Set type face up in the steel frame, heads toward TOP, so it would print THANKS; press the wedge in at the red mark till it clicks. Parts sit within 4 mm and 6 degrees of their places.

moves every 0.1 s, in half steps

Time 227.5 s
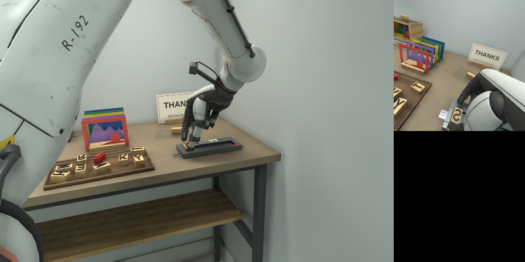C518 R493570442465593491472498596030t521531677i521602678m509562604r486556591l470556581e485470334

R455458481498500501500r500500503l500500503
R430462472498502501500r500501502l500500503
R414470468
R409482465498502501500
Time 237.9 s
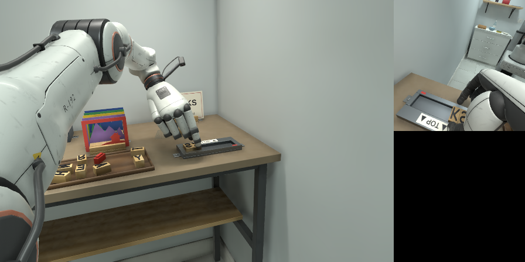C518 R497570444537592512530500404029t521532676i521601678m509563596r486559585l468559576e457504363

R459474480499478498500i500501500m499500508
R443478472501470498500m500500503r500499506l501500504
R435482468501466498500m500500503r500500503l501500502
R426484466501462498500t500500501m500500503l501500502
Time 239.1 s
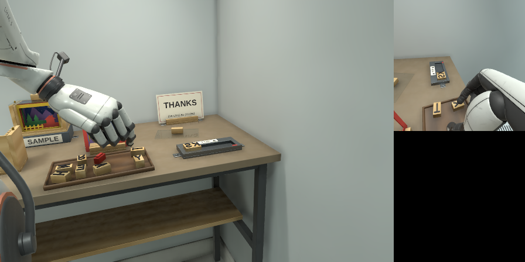C518 R442563423513588545597499474030t521531677i521603678m509562605r486557594l470556584e437456319

R406504460502448501500
R411504462502450501500
R416506465502452501500
R428506472503458503500
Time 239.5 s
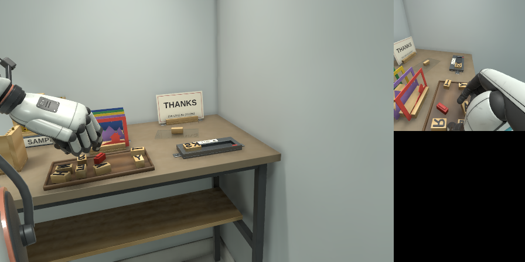C518 R420564415495587549599499512030t521531677i521603678m509562605r486557594l470556584e438451307

R444506476501466504500
R460506484501476502500
R479512491501488502500
R491514496501494502500
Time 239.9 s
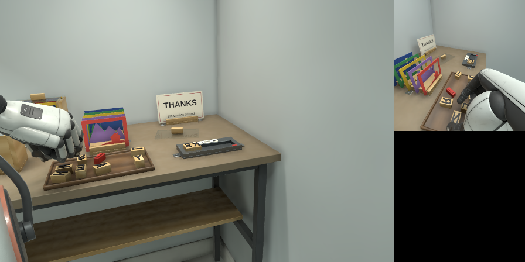C518 R410567411485587548595499530030t521531677i521603678m509562605r486557594l470556584e438449303

hold
hold
hold
hold
hold
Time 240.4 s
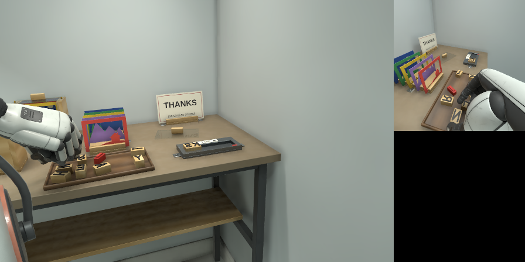C518 R409568411484586548595500531030t521531677i521603678m509562605r486557594l470556584e438449303

R504498501
hold
hold
hold
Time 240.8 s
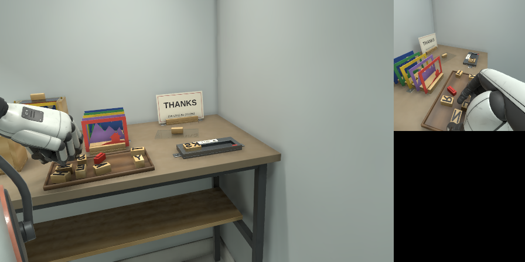C518 R410568412484586548595500531030t521531677i521603678m509562605r486557594l470556584e438449303

R504514505
R505528511
R504530507
R502520501t500504500i500497500
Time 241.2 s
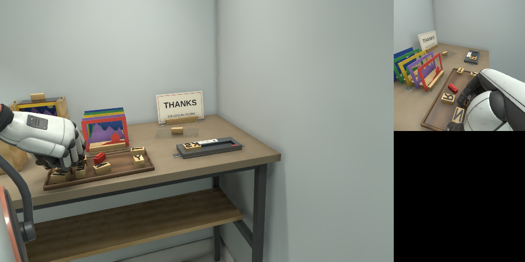C518 R410573413484587548595500531030t521531677i521603678m509562605r486557594l470556584e436451306

R503514497t500506500i500495500
R501510498t500506500
Rt500505500i500495500
Rt500505500i500495500
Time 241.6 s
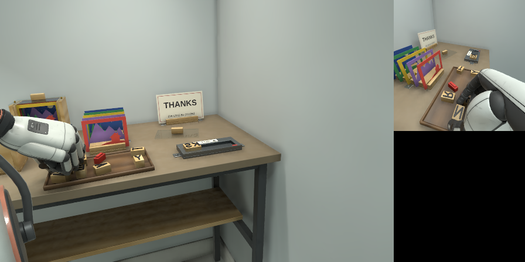C518 R410575413484586548595500531021t521538677i522598678m509562605r486557594l470556584e435452308

Rt500505500i500495500
Rt500503499i500497499
Rt501508498i501492498m500500497r500500497l500500498
Rt501514496i501486496m500499495r500500496l501500496
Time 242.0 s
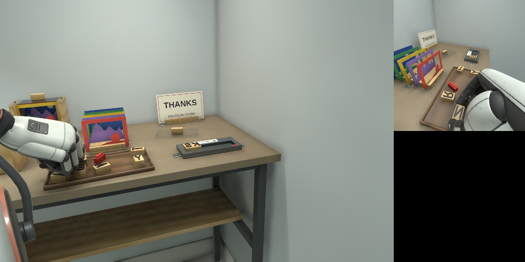C518 R410575413484586548595500531019t522539677i522596678m509562604r486557592l470556583e435452308

Rt501515496i501485496r500500496
Rt501515496m500500495r500500496l501501496
R502496499m500500495r500500496l501501497
R502482499i502485497r500501496l501501497
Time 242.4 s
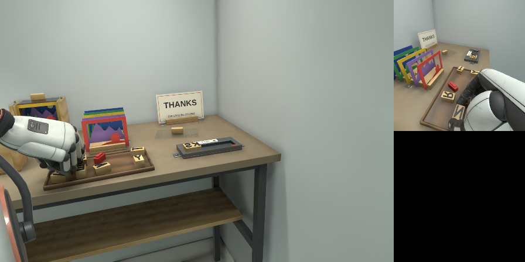C518 R410575413484587548595500531017t522540676i521596678m509562597r486557587l470557578e435452308

R506468500500502500500m500500496r500501496l500501497
R522462504498510501500m500500496r500501496l500501497
R540464510499518502500
R561472518501530502500m500500496r500501496l500501497
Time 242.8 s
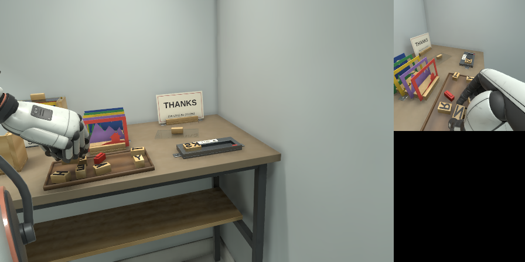C518 R416567415488587549598501522017t522540676i521596678m509562593r486558583l470558575e438450305

R578480526501538502500
R589486529499544504500m500501497r499501497
R593486530501546504500
R598486533501548502500m500502499r499502499
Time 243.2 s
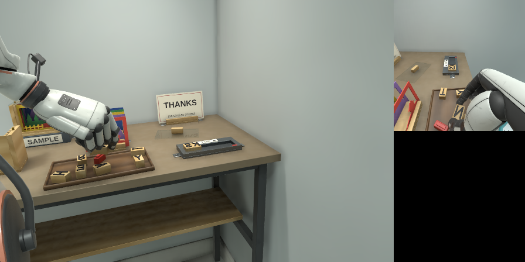C518 R436564422502587550599504489018t522540676i521596678m509563590r486559580l469559573e439452311

R596490532501548502500
R598494533501548504500
R598498533503548503500
R596500534502548501500
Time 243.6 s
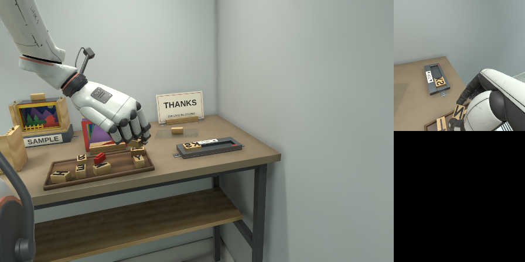C518 R458563430517587547588508454018t522540676i521596678m509564589r486560580l469559573e442457322

R596500534502548501500
R596500534504546501500
R596502534504546501500
R599504535504546501500
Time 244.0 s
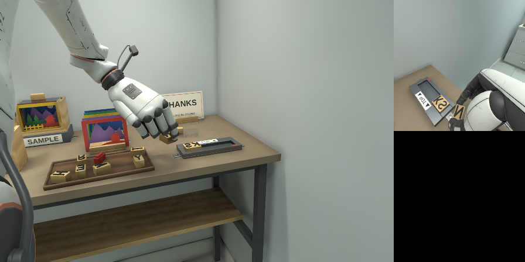C518 R480563437531586540566510426018t522540676i521596678m509564589r486560580l469559573e447466337

R597506536504546501500
R592506533504544501500
R583506529504538501500t500514496r500501499l500500499
R569504525504532499500
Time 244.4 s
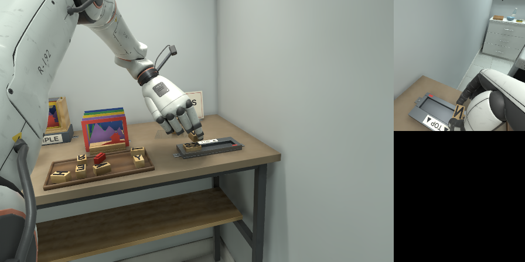C518 R500565444541586529539512409018t521540676i521596678m509564589r486561580l469559572e455481352

R551506519504524499500
R530510512504514499500
R516514506
R504510501501500498500
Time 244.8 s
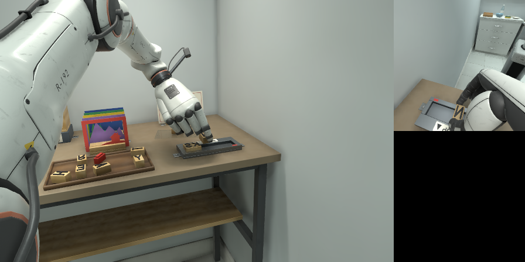C518 R506568446544586527531514406018t521540676i521596678m509564589r486561579l469559572e459491358

hold
hold
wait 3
R499498498
hold
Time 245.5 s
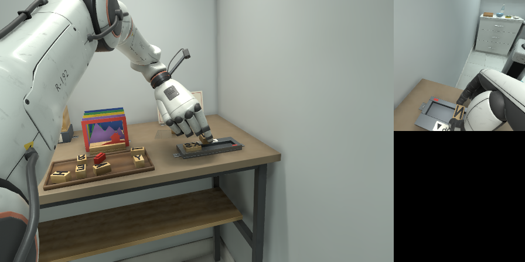C518 R506568446544586527531513406018t521540676i521596678m509564589r486561579l469559572e459491358

hold
R498506499500502500500
R496516499
R496520501499502498500
R499516498
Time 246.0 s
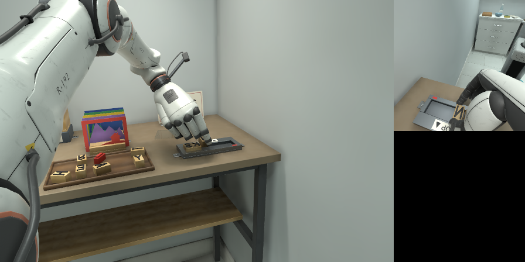C518 R505571446545585526530513405018t521540676i521596678m509564589r486561579l469559572e458493359

R500512494
R502506491
R501502496494500500500
R498504501485500498500
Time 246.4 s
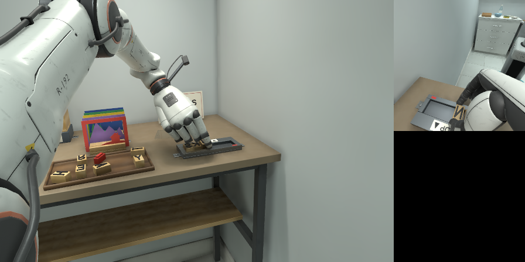C518 R506573446546586524530511405019t521539676i521595678m509564589r486561579l469559572e458495360

R495502505482500495500
R491502505484500494500t501511498i502489498
R492504502491500496500t500504499i500496499
Rt500499500i500501500
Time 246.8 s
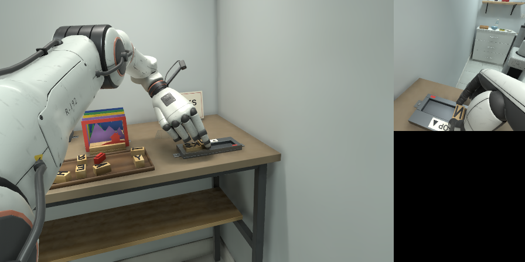C518 R504573446548586515530500405019t521540676i521596678m509564589r486561579l469559572e457507365

Rt500498500
Rt499497500i500501500
Rt499497500i500501500
Rt499495500i500503500
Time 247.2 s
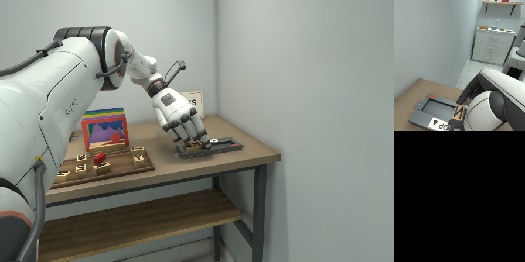C518 R504573446548586515530500405022t521538676i521598678m509564589r486561579l469559572e457507365

Rt499495500i500504499
Rt499494500
Ri500502500
Rt498496501i500500501
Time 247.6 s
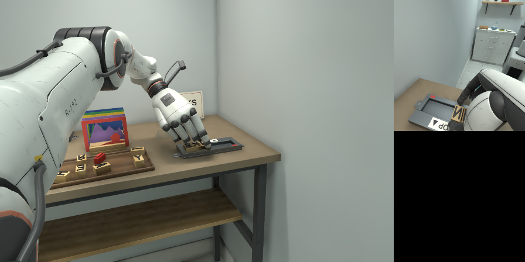C518 R504573446548586515530500405028t521534676i521602678m509564589r486561579l469559572e457507365

R499496498
R499484498i500499500
R497470497500498500500r501500500l499500500
R487466491500488500500t500501500m500499506r501498505l500498505
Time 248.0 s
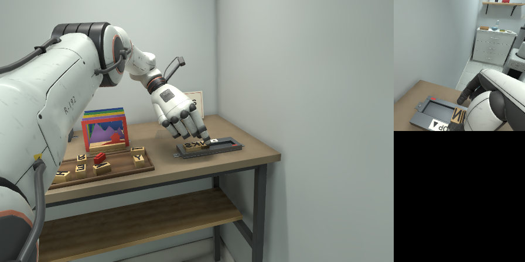C518 R504569446548586516531500405030t520531677i521601678m509564589r486561579l468559572e457506364

R476474482500480500500t501502500m500499508l500498504
R466480476500472500500m500499508r500496506l502498508
R460484474500468500500t501501500m499500508r499498507l501499504
R455484471500464500500i500499500m500500503r499500506
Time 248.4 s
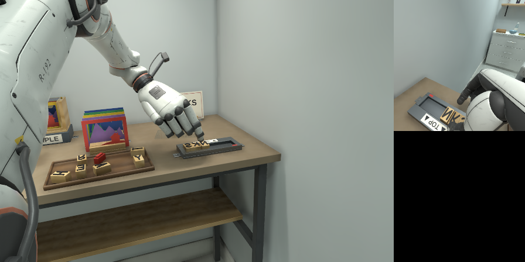C518 R496566442544586526552500414028t521532677i521601678m509562600r486557588l469556579e452486355

R449484464498456501500m500500503r499500506l500500502
R441484460499452502500i500499500m500500503r500500503l501500502
R439488461499450502500r500500503l501500502
R439490461498448501500m500500503r500500502l501500502
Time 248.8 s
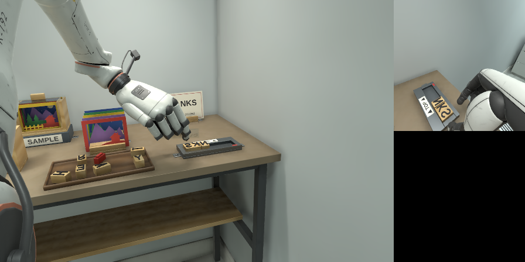C518 R482563435531586540580500440028t521533677i521601678m509562603r486557593l470556582e447466337

R439492461498448501500m500500503l500500503
R440494463498448501500
R442498462499448502500l500499502
R440498463499448502500
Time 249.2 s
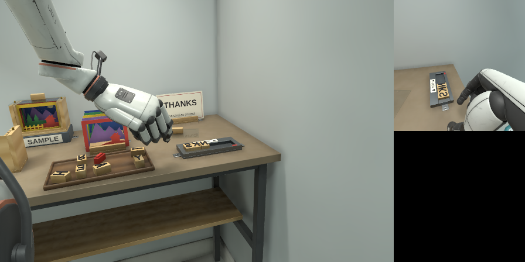C518 R468563428513586549597499476027t521533677i521601678m509562605r486557594l469556585e446454319

R440498465496448501500
R441500466492448502500l501500500
R442500468488448501500
R442500470484450500500
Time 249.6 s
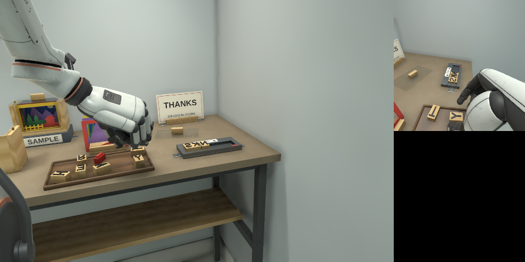C518 R453563421494590544599499515027t521533677i521601678m509562605r486557594l470555585e448448304

R443500472481450499500
R446502476478454496500
R447502479478456494500
R452504482479460493500
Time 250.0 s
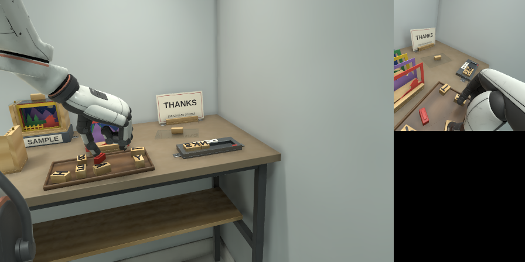C518 R440564414487596526588499548027t521533677i521601678m509562605r486557594l470555585e450447297

R462504483484468494500
R472504487488476495500
R483510492493484496500
R493514496
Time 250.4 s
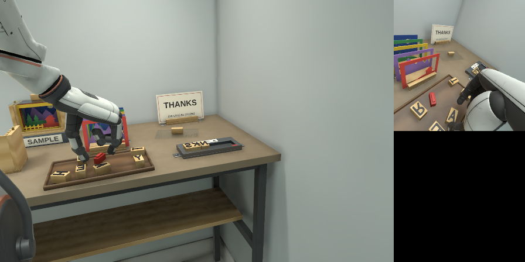C518 R435567412488598517579499561027t521533677i521601678m509562605r486557594l470555585e449446297

R497510497
R499502498
hold
hold
R502500499500498500500
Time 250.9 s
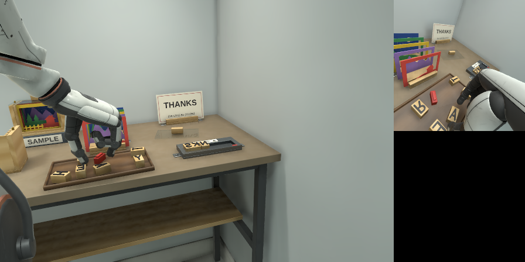C518 R435568412487598517579500561027t521533677i521601678m509562605r486557594l470555585e449447297

hold
R505508503
R512522507
R512528507
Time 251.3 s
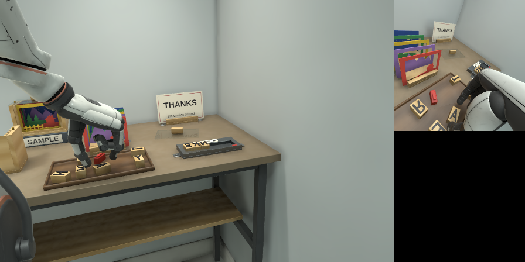C518 R436571413487598516579500562027t521533677i521601678m509562605r486557594l470555585e449447299

R507522502t501501500i500499500
R502516499t501505500i500494500
R500512500
R499506498t500505500i500494500
